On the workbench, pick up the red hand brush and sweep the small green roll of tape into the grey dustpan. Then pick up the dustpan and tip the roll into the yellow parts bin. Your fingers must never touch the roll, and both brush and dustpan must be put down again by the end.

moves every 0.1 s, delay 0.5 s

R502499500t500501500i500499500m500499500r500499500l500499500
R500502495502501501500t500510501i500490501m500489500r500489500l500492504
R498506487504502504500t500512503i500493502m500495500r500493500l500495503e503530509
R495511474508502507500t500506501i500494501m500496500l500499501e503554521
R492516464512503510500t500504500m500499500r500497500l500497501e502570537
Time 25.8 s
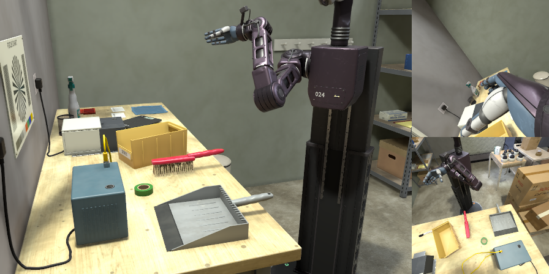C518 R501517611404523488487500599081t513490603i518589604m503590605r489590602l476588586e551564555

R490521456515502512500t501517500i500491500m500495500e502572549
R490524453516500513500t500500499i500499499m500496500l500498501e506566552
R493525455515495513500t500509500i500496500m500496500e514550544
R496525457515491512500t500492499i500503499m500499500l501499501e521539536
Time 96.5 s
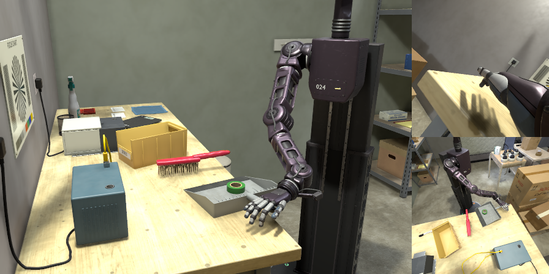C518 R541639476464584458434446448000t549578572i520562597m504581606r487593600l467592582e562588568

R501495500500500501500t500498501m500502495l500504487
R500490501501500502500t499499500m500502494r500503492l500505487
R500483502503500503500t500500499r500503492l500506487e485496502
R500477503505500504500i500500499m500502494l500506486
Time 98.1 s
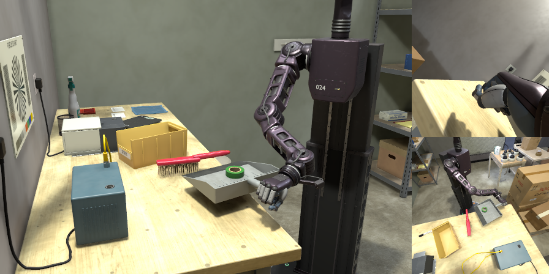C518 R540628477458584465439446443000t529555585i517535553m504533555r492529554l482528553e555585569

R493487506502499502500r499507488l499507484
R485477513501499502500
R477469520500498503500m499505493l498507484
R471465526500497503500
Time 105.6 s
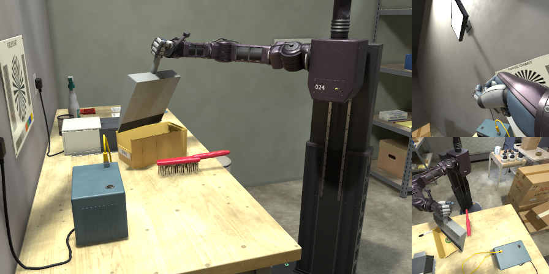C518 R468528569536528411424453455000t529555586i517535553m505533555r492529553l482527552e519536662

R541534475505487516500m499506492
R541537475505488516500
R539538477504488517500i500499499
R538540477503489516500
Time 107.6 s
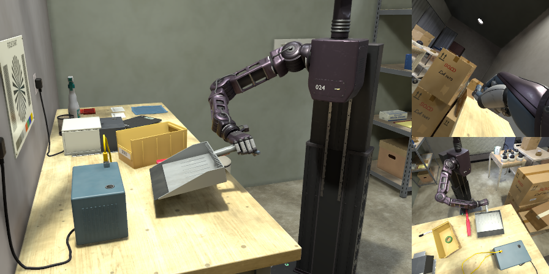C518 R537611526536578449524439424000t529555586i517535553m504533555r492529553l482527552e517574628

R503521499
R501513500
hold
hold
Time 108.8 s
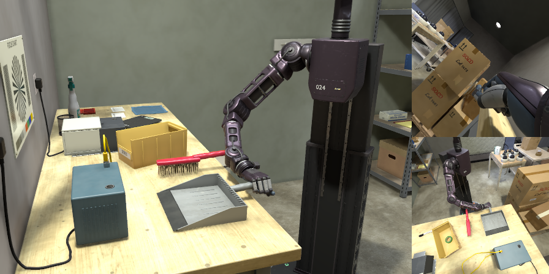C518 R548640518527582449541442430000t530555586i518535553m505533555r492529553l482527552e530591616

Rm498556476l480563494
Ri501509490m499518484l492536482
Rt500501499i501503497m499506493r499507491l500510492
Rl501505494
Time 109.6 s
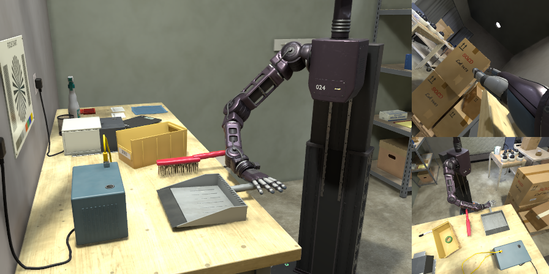C518 R548640518527582449541442430040t557573573i528621580m505630585r481621582l458599574e530591615

R492470516r500502497
R493462515
R494456513
R495455511
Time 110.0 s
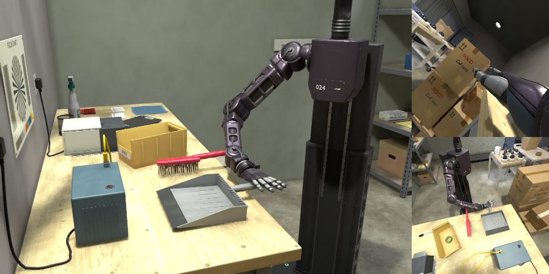C518 R547639519527582449541442429041t557573573i529623578m505632582r481622582l459602571e529590616

R495457510
R497467507
R498476505
R500488502
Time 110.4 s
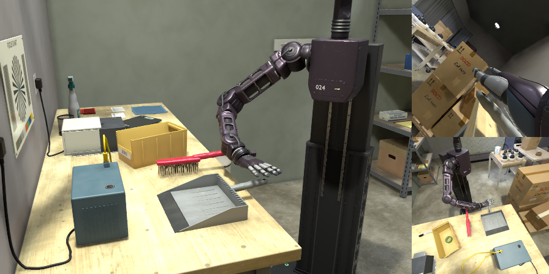C518 R544628525527582449541442429041t557573573i529623578m505632582r481622581l459602571e523583624

hold
hold
R501500500
hold
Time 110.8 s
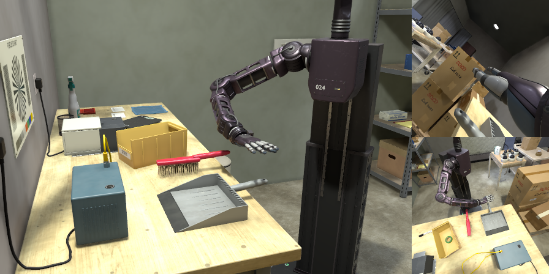C518 R542612529527582449541442429041t557573573i529623578m505632582r481622582l459603571e516571629

hold
hold
R501499499
hold
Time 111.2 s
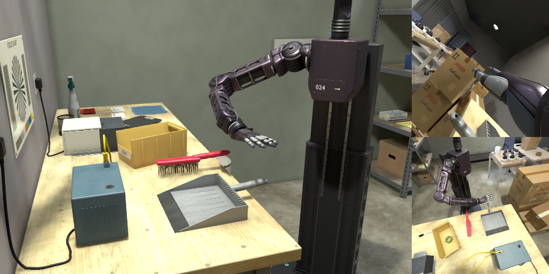C518 R542609529528582449541442429041t557573573i529623578m505632582r481622582l459603570e515569630

hold
R501500500
hold
hold
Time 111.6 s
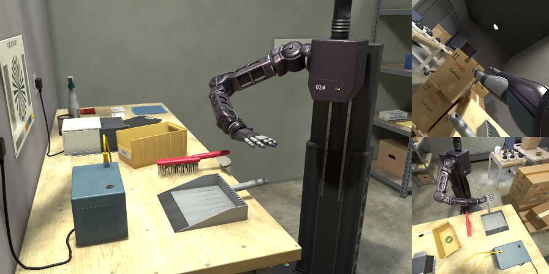C518 R542609530528581449541442429041t557573573i529623578m505632582r481622582l459603570e515569630

hold
hold
hold
hold
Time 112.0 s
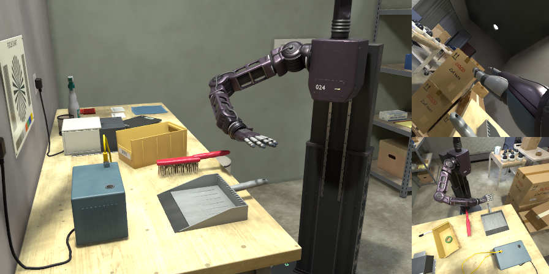C518 R541609529528581449541442429041t557573573i529623578m505632582r481622582l459603570e515569630

done
